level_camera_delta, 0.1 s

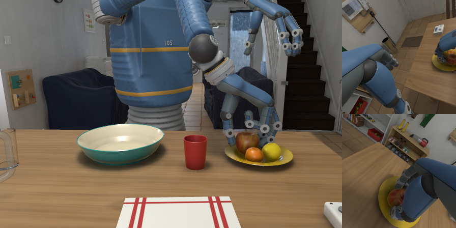R 232 282 809, 0 100 0, 100 0 0, 61, tips 27 30 198, 42 115 199, 11 120 200, -18 65 99. L 379 17 1091, 0 100 0, -64 0 77, 154, tips 26 17 196, 37 -167 198, 7 -168 200, -22 -169 194. Camera 1086, 0 24 97, 100 2 0

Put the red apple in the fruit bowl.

R488469502500501500485t500508499i500498500m500492498r500501496 L500500500500500500500
